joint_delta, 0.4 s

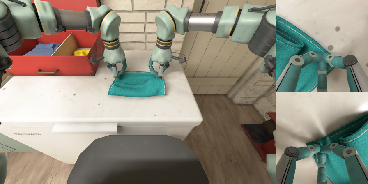R joints 108 21 -108 83 -100 95 89, 556 -96 22, 0 3 -100, -50 87 3, 5, tips 0 -12 144, 9 5 142, -8 5 143. L joints 112 20 -114 84 -94 90 90, 554 97 21, 0 -4 -100, 50 87 -3, 0, tips 0 8 143, 5 -2 142, -5 -2 142. Torso joints 216. Base. Head 0 48. Camera 106 0 400, 66 0 -75, 0 -100 0

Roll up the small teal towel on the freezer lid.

R535525525526507502507506t500520488i477487482m524486481 L538523520522508502503500t500504504i503497505m497497505 B500500500
